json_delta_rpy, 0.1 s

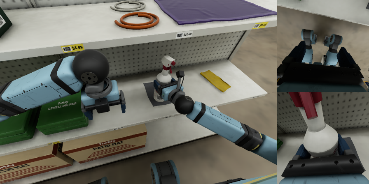R 556 -248 766, 98 14 -14, 14 -99 0, 71. L 386 27 868, 0 0 -100, 0 -100 0, 94. Camera 143 -19 1218, 63 -16 -76, -24 -97 0

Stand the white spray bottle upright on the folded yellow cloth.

{"right": {"position": {"x": 4.9, "y": -22.6, "z": 0.4}, "rotation": {"roll": 0.0, "pitch": 0.1, "yaw": -2.4}, "grip": 0.71}}
